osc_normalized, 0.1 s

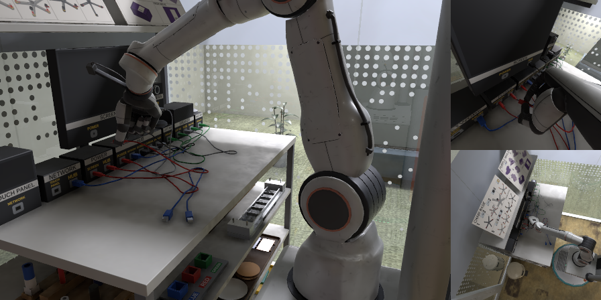R 691 -188 117, 31 14 -94, 40 -91 0, 0, tips 25 53 154, 26 79 156, 9 64 89, -15 61 80, -31 59 72. Base. Camera -1 608 415, 40 -87 -30, -91 -42 -1

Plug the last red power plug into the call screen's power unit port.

[0.061, -0.026, 0.015, 0.016, -0.050, -0.093, 1.00, 0.000, 0.000, 0.000, 0.000, 0.000, 0.000, 0.000, 0.000, 0.000, 0.000, 0.000, 0.000, 0.000, 0.000, 0.000, 0.000, 0.000, 0.000]
